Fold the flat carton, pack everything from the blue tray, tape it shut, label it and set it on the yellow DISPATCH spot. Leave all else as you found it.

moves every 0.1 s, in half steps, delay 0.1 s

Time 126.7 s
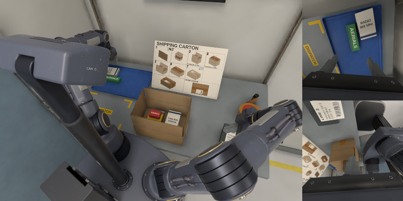C552 R553671340449582526455500411000e524597280 L413708481500600500555500583083e392616411

L426546592502464500500
L426546592502464500500
L432544585502468500500
L458528552502480500500
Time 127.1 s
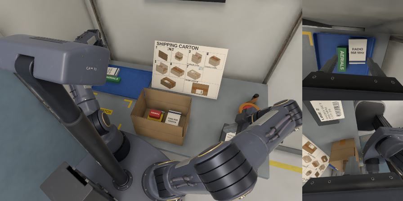C552 R553670340449582526455500411000e524597280 L396718501500600500531500595083e391633425

L488508516
hold
hold
L502498498500500500500
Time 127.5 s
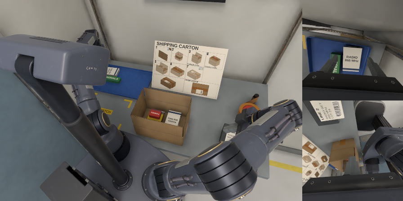C552 R553670340449582526455500411000e524597280 L393720506500600500525500597083e391641430

hold
L502516500
L502550500
L502568498
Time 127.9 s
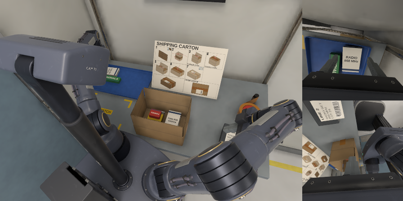C552 R553670340449582526455500411000e524597280 L393723506500600500525500597083e391642430

L500568498
L498548498
L498532498
L500514498500500500460
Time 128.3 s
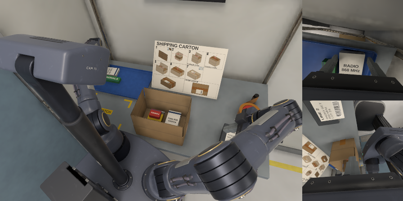C552 R553670340449582526455500411000e524597280 L393736506500600500525500597083e391649433

L500504498500500500460
L502498498500500500460
hold
hold
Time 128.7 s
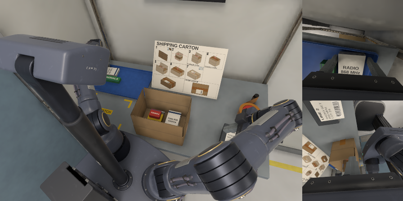C552 R553670340449582526455500411000e524597280 L393738506500600500525500597077e391650433

L498498498500500500460
L499498496500500500490
L499498496500500500490
L503472495500500500490e495488495
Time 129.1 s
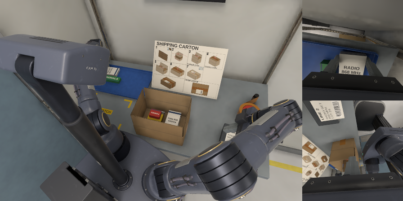C552 R553670340449582526455500411000e524597280 L393738506500600500525500597072e392650433

L506430491500502500500
L522406472502512500500
L550416441500526500500
L567430417500536500500
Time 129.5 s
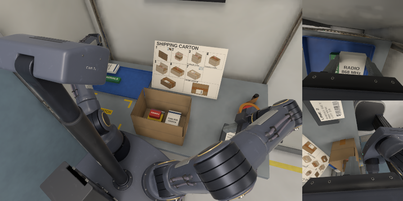C552 R553670340449582526455500411000e524597280 L397724502500600500531500595071e391641429

L574442408498540500500
L575446408498540500500e500428443
L577446408498540500500
L574446408498540500500
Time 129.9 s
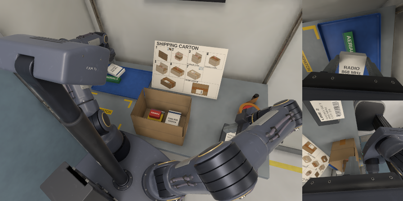C552 R553670340449582526455500411000e524597280 L413712483499600500558500582071e391621416

L576444406498542498500
L578444407498540498500
L578446407498540500500
L578446407498542500500
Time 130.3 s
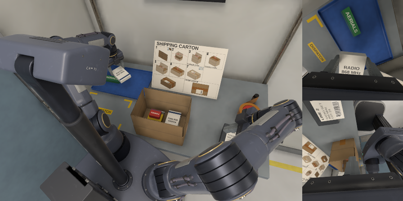C552 R553671340449582526455500411000e524597280 L429700462500600500580500560071e393609403

L573446410498540500500
L575446408498540500500
L577448408498540500500
L583454410498540498500
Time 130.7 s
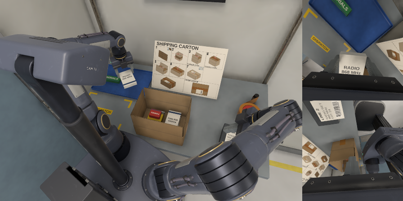C552 R553671340449582526455500411000e524597280 L446689443499600500594501533071e396601391

L587466413498536498500e506498499
L595480414498534500500
L600494418498532500500
L606500419498530500500
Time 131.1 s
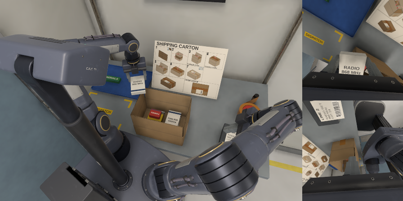C552 R553671340449582526455500411000e524597280 L465683424499600500600501507071e398600390

L605500421498528498500
L603500420500528498500
L601500422500528498500e585526553
L601502422498526498500e594530545
